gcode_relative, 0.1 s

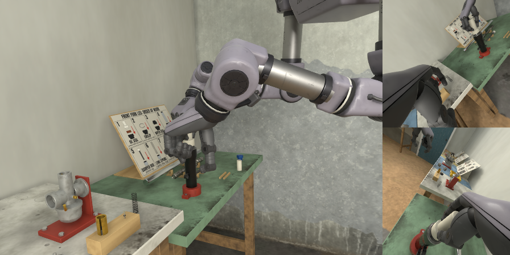R 415 -204 215, -1 5 -100, 71 71 3, 20, tips 16 25 124, 22 60 124, 5 60 123, -12 43 56, -28 40 51. L 418 197 232, 9 -4 -99, -69 72 -9, 34, tips 15 -13 112, 24 -80 113, 5 -43 74, -11 -40 66, -27 -37 59. Base. Camera 426 747 415, -3 -98 -18, -100 4 -6

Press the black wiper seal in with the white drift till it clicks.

T1 G91 G1 X4.1 Y-2.9 Z11.3 A0.4 B0.0 C0.0 S4.7
T2 G91 G1 X0.0 Y0.0 Z0.0 A0.0 B0.0 C0.0 S34.2
